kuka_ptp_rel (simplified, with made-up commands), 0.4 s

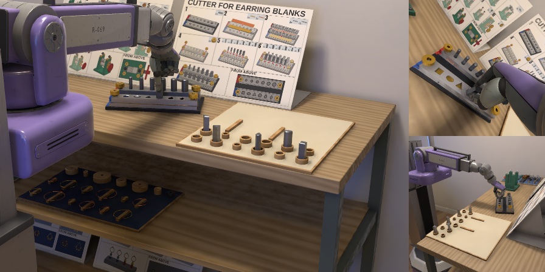R joints -1 82 53 15 -50 -28, 668 58 72, -4 -3 -100, 92 38 -5, 0, tips 16 37 121, 16 65 123, 7 32 73, -8 29 66, -17 31 58. Torso joints 702. Base. Camera -864 -854 626, 83 42 -37, 45 -89 1

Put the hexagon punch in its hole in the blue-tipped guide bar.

PTP_REL {A1 0.05, A2 -0.58, A3 0.8, A4 0.16, A5 0.55, A6 -0.25}
GRIP(0.1)
